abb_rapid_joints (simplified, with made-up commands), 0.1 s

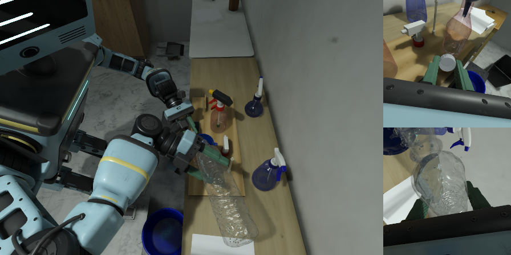R joints 139 38 -107 122 -148 96 -11, 604 -210 227, 86 -33 -38, 48 30 83, 67. L joints 66 33 -48 118 -133 43 2, 522 9 78, 49 -79 -38, -85 -53 0, 29. Torso joints 317. Base. Camera 571 -426 720, -6 58 -81, 100 3 -5
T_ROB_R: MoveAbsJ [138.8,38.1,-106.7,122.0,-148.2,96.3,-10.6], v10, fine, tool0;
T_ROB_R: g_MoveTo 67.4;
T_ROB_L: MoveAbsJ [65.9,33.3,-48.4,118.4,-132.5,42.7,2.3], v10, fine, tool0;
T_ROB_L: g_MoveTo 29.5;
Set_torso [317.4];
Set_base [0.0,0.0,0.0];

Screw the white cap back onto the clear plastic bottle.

T_ROB_R: g_MoveTo 63.2;
T_ROB_L: g_MoveTo 0.0;
Set_base [-0.1,0.2,0.0];
